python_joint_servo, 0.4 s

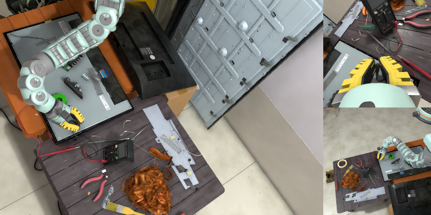R joints 40 14 24 13 83 -37 -86, 517 -282 66, 55 48 -68, 55 -82 -14, 6. Torso joints 239. Camera 911 -414 1120, -25 38 -89, 54 82 20
arm.servo_j([0.706, 0.238, 0.418, 0.220, 1.441, -0.653, -1.493])
arm.gripper.move(0.006)
torso.move(0.239)

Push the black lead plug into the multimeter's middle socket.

arm.servo_j([0.512, 0.261, 0.442, 0.168, 1.439, -0.588, -0.963])
arm.gripper.move(0.001)
